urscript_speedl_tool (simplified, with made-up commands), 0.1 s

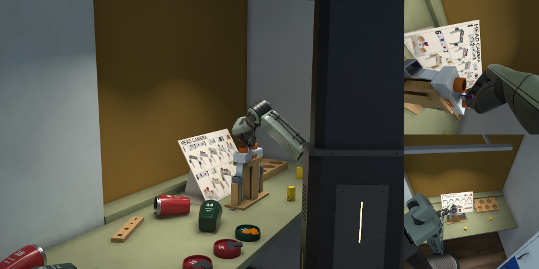R 199 291 1619, 42 66 63, -77 -11 63, 0, tips 19 47 148, 22 67 150, 8 54 77, -13 51 68. Base. Camera 1327, 0 16 99, 100 1 0

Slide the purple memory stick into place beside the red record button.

speedl(in_tool([0.000, 0.000, 0.000, -0.03, 0.00, -0.03]), a=5)
rq_move(255)
set_thumb([0.000, 0.000, 0.000])
set_index([0.000, 0.000, 0.000])
set_middle([0.000, 0.000, 0.000])
set_ring([0.000, 0.000, 0.000])
set_base([0.000, 0.000, 0.00])
